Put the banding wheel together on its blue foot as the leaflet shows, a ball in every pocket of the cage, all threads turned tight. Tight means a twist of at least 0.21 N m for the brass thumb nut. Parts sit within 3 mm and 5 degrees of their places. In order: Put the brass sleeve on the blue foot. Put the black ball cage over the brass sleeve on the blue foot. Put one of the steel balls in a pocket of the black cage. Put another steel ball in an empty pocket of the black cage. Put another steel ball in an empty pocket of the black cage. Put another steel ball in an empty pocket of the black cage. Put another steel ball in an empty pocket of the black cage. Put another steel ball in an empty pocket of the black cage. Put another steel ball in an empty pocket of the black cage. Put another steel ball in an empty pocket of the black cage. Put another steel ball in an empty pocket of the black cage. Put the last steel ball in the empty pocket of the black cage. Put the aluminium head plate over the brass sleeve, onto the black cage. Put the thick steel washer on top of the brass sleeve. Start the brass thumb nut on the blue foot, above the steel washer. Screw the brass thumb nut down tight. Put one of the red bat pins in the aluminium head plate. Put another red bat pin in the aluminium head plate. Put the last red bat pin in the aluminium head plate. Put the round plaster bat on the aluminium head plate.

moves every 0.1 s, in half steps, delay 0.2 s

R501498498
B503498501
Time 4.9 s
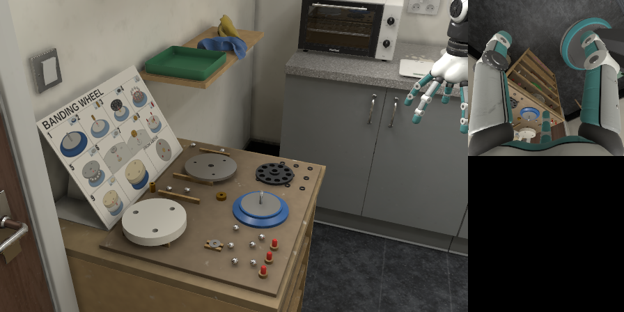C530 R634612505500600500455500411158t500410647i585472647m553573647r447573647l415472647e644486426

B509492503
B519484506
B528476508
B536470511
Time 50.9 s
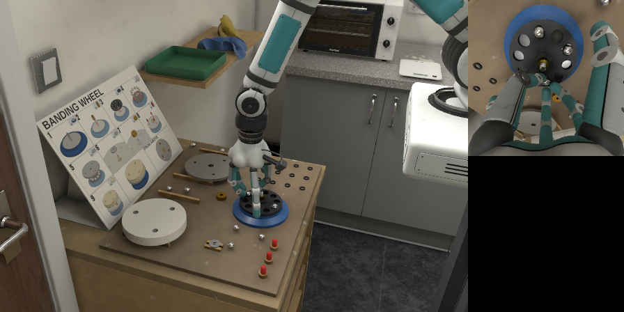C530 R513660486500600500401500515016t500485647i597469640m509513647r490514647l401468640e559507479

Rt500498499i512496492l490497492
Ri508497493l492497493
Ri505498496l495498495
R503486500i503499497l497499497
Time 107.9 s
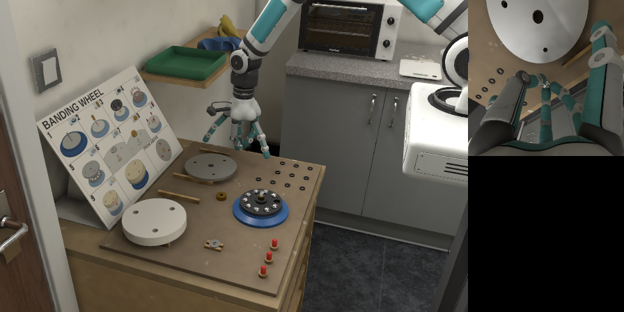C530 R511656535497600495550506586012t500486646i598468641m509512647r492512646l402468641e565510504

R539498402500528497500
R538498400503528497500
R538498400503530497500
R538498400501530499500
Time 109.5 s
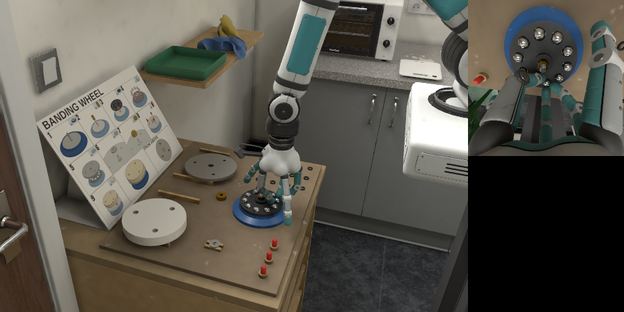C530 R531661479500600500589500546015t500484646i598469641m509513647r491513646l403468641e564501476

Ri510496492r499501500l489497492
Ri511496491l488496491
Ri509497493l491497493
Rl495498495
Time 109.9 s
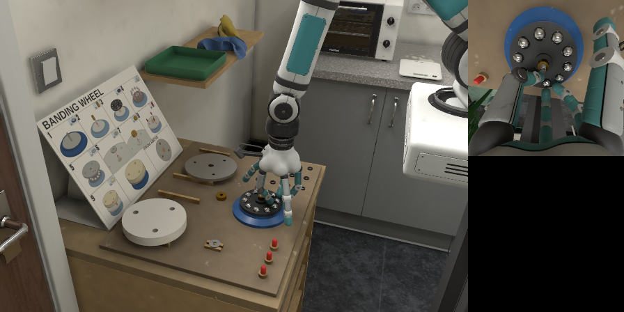C530 R531661479500600500589500546022t500481646i603467638m511515647r489515646l397467638e564501476

R503498503i503499497
Rl498500498
Ri501500499l498499498
Ri502499498l498499498
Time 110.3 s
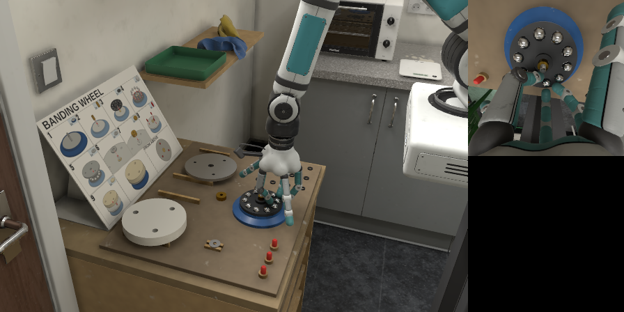C530 R531661479500600500589500546022t500481646i612464630m511516647r489516646l390464632e564501476

Rl497499497
Ri504499496l496499496
R504494501
R504486501
R501482501
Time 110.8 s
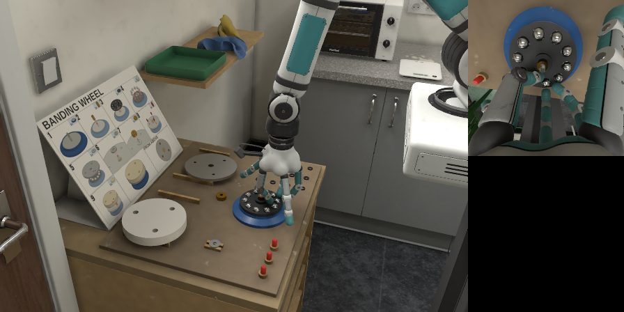C530 R531660479500600500589500546022t500481646i610464632m511516647r489516646l390464632e564501476

R501482501
R503486500
hold
hold
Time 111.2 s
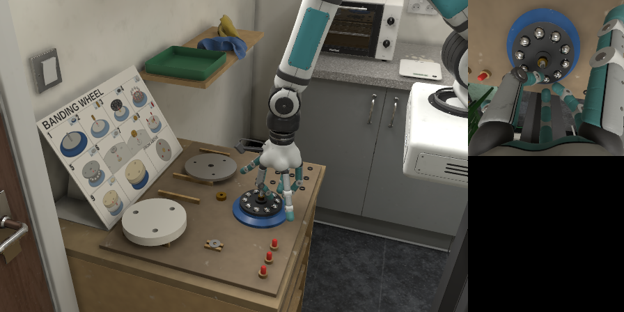C530 R531657480500600500589500546022t500481646i610464632m511516647r489516646l390464632e566499476

hold
Rt500496502i502499498m502503502r498503502l498499498
Rt500479506i496501503m512517506r488517506l504501503
Rt500459506i486504510m527537506r473537506l514504509
Rt500450502i480506512m535548499r465548499l519506512
Rt500453495i485505508m529540494r470541494l515505508
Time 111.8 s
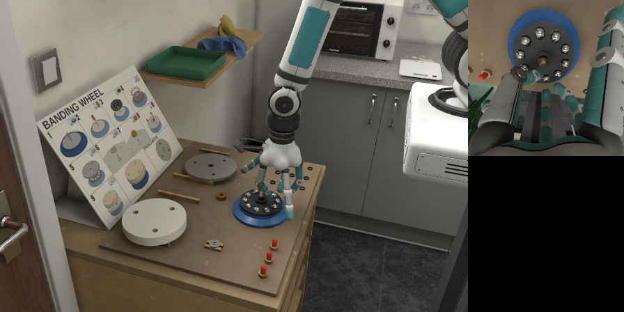C530 R531657479500600500589500546035t500474649i609465633m515521649r485520649l392465634e567499476

Rt500470494i489504504l507503503
Rt500484495l501501499
Rm503504498l498500498
Rl497499497
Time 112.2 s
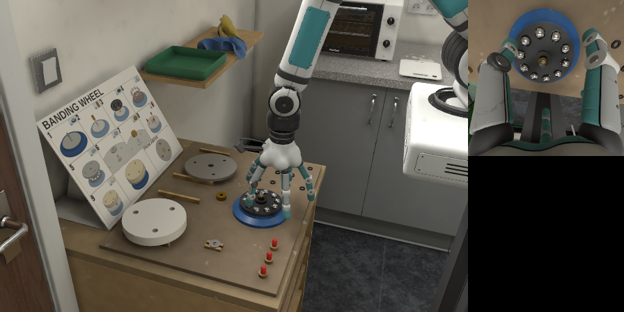C530 R531657479500600500589500546154t500415649i587472646m550569649r449570648l416472649e567499476

Rl496499497
R499490507500496500500l496498497
R492474514500490500500t500501500l496498496
R475468532499482501500
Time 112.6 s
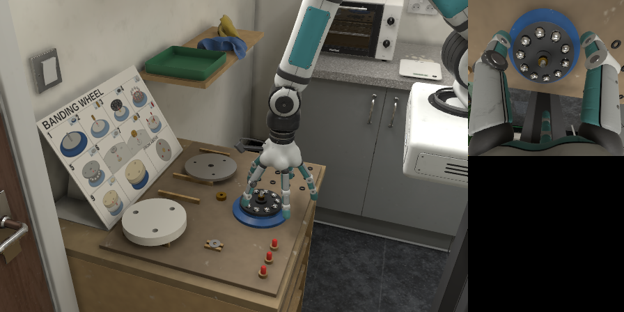C530 R531657479500600500589500546158t500409647i585472647m553572647r447573647l419474650e567499476

R453476555499474501500
R436486572499470501500
R428494578499468501500
R428498580500468503500l499500500
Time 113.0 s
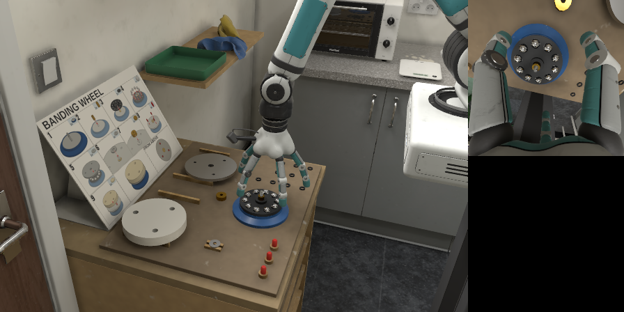C530 R525652486500600499582501557158t500410647i585472647m553573647r447573647l416472647e569497479

R429498579500468503500
R429498579499466501500
R429498579499466501500
R431500578500468503500
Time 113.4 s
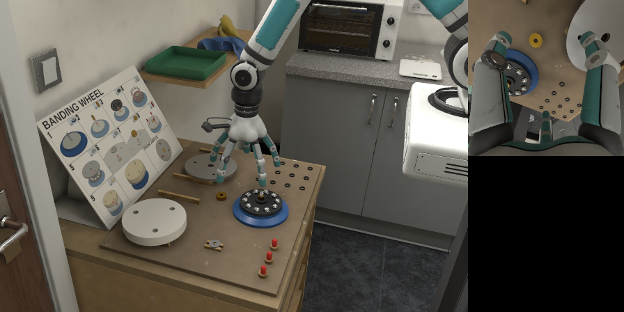C530 R506651505499600497563503578158t500410647i585472647m553573647r447573647l414472646e562506490

R433504575500470503500
R447512560500474503500
R467522537500480503500
R485520519500488503500
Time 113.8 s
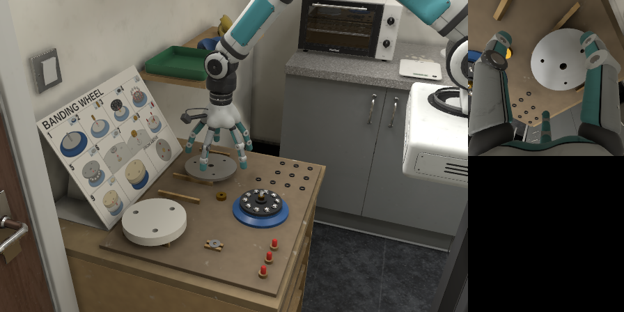C530 R493652520499600496545504589158t500410647i585472647m553573647r447573647l414472647e558514496

hold
hold
R503498500500500500500
hold
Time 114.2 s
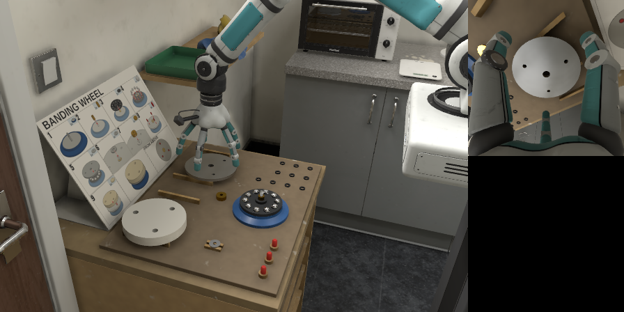C530 R488656526498600496535504594158t500410647i585472647m553573647r447573647l414472647e555520499

hold
hold
R503516500
R503534500
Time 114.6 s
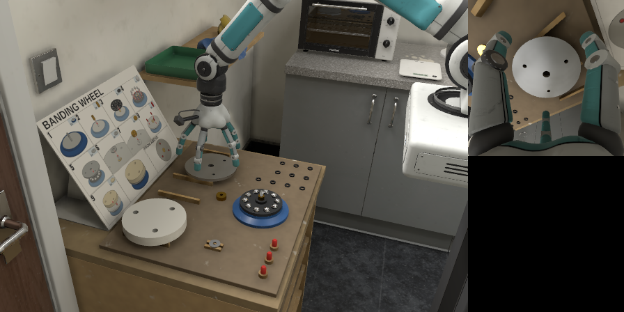C530 R488656526499600496535504594158t500410647i585472647m553573647r447573647l414472647e555521499

R503540500
R501536501t500502500i498500500m499499500r501498500l502501500
R501528501t500505500i495501500m497496500r503496500l505502500
R504518501t500505500
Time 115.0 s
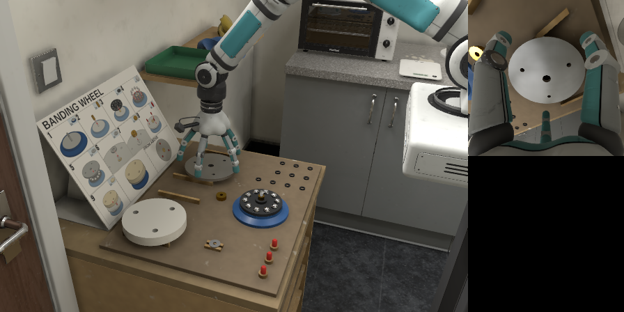C530 R488662526499600496535504594158t500410647i585472647m553573647r447573647l414472647e553525500

R503508500t500504500i496502500m498497500r502497500l504501500
Rt500503500i496502500m498497500r502497500l504501500
Rt500503500i496502500m498497500r502497500l504501500
Rt500503500i496501500m498497500r502497500l504501500
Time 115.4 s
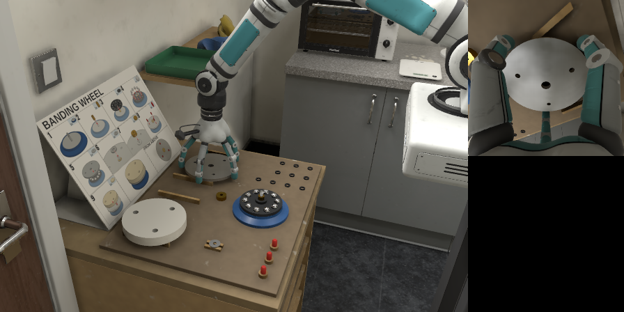C530 R488667526499600496535504594153t500416647i580474647m550568647r450568647l420474647e551528501

Rt500503500i501500500m501501500r499501500l499500500
Rt500504502i491503502m495493502r505494502l508503502
Rt500515503i474508503m484478503r516479503l525508503
Rt500527503i459513500m475465501r525465501l541513501
Rt500529501i456514498m473463499r527463499l544514499
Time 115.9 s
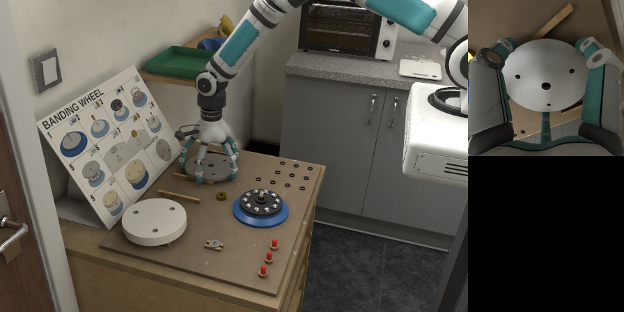C530 R488667526499600496535504594146t500420647i576476647m548566647r452566647l423475647e551528501

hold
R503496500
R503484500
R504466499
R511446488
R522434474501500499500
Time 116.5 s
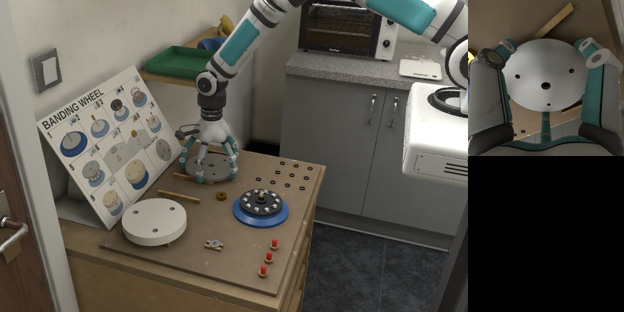C530 R488666526499600496535505594143t500421648i575476647m547564647r453565647l424476647e552527501

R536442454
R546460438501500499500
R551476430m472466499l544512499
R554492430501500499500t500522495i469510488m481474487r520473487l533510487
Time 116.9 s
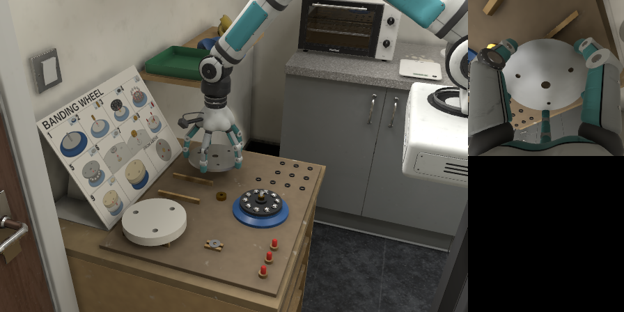C530 R492654520499600497535504594143t500421648i575476647m548563647r452564647l424476647e557516496

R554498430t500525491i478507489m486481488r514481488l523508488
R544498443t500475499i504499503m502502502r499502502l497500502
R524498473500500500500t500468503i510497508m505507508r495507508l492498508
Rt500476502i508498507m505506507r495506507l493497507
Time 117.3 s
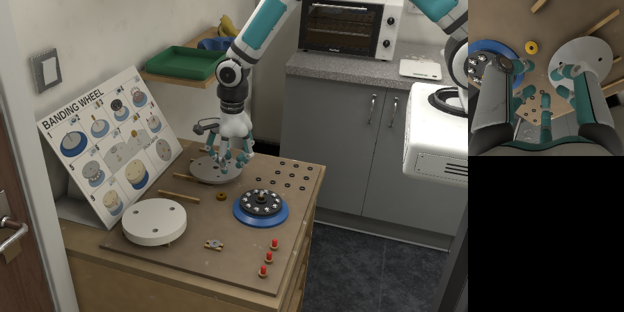C530 R504651503499600498535502594036t500464643i519494638m512517638r487517638l480494638e562505487

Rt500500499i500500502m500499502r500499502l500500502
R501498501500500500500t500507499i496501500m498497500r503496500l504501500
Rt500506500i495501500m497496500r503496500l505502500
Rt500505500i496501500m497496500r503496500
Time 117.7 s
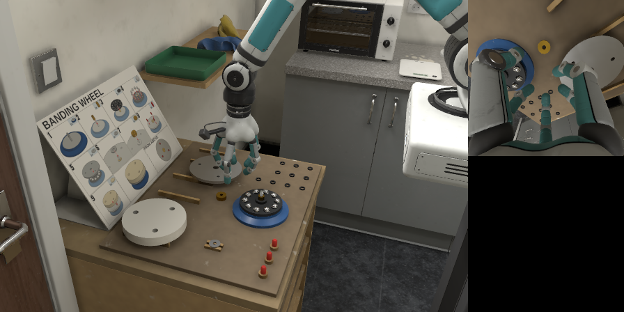C530 R506651501499600498535502594067t500436647i529491647m518524647r482524647l472491647e562505486

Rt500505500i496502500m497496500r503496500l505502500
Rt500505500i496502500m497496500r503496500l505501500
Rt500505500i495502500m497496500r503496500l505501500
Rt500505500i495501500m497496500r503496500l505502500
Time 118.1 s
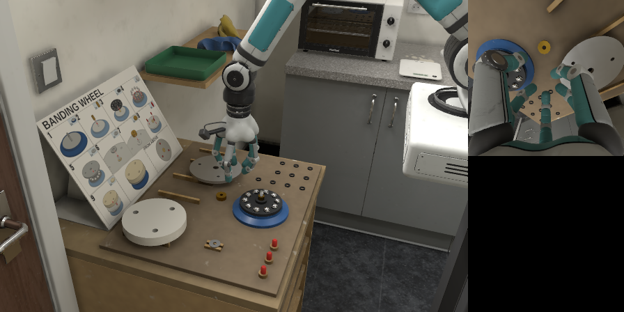C530 R506651501499600499535502594056t500442647i525492647m515520647r485520647l476492647e562505486

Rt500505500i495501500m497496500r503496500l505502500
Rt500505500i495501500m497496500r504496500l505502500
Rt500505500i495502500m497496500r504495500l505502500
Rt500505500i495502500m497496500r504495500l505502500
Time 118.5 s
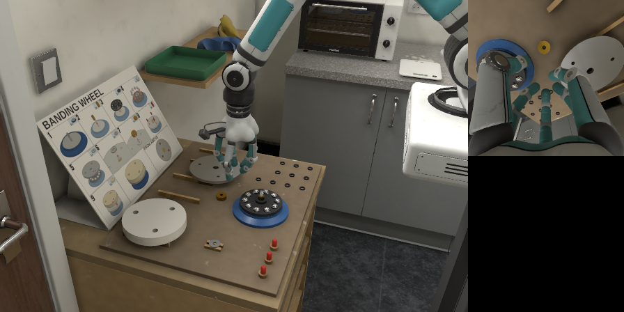C530 R506651501499600499535502594043t500449647i518494647m511515647r489515647l483494647e562505486

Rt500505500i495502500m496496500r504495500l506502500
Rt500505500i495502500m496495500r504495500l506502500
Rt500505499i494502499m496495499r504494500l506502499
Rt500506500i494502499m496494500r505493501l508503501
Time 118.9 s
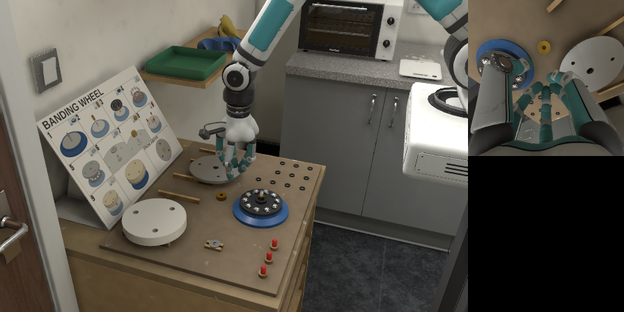C530 R506651501499600499535502594032t500454647i514496647m508511647r493510648l488496647e562505486

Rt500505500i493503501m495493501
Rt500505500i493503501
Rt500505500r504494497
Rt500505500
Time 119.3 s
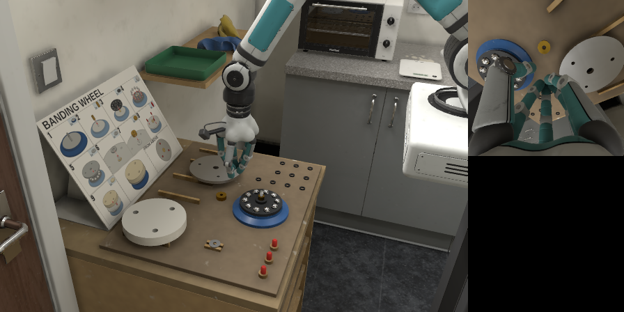C530 R506651501499600499535502594024t500461647i509496649m507509651r494508652l491496651e562505486

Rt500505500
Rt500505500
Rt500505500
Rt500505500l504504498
